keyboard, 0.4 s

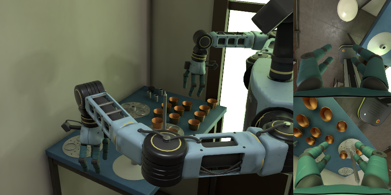R 193 625 1329, -14 99 -4, 20 -1 -98, 61, tips 19 -39 131, 19 38 131, -19 38 131, -19 -38 131. L -150 623 822, 0 100 0, 19 0 98, 49, tips 19 33 131, 19 -32 131, -19 -32 131, -19 32 131. Base. Camera 825, 0 45 89, 100 0 0

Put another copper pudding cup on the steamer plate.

R> d31 f78 w44 q18
